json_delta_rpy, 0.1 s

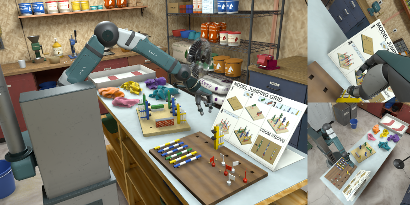R -61 -629 183, -20 -1 -98, 7 -100 0, 19, tips 15 23 125, 15 70 125, 7 43 74. Base. Camera -960 31 684, 85 -37 -37, -42 -90 -7

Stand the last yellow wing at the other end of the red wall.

{"base": {"forward": -20.4, "left": 0.0, "turn_left": -0.1}}
